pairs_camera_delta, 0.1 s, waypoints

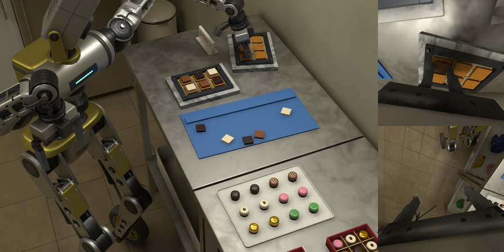R -316 62 1426, 4 72 69, 59 -58 57, 110. L 218 -277 2132, 30 69 66, -4 -69 73, 30. Base. Camera 1329, -4 -72 -69

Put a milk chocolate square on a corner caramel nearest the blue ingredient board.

R: position x=+1 y=+0 z=+0 | L: position x=+0 y=+0 z=+0 rotation rx=-0.2 ry=-0.3 rz=-0.7 grip=+10 | base forward=+0 left=+0 turn_left=+0.0
